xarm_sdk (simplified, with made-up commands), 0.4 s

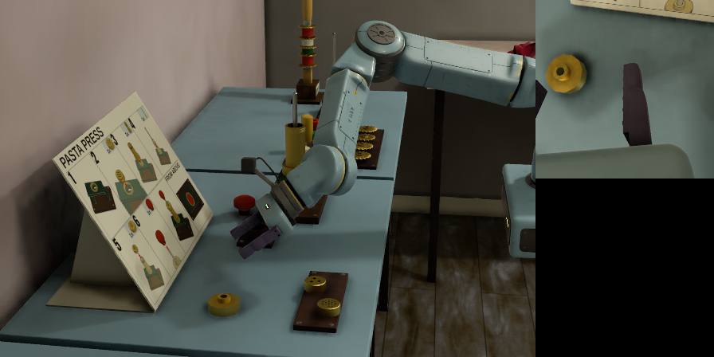R 664 383 95, 79 32 -53, 38 -92 1, 72. Camera 332 1792 727, 18 -92 -34, -98 -19 -2
arm.set_servo_cartesian([663.9, 383.0, 94.6, 179.1, -58.0, 23.4])
arm.set_gripper_position(850)

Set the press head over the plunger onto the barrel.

arm.set_servo_cartesian([675.3, 446.0, 65.8, 179.9, -58.2, 26.8])
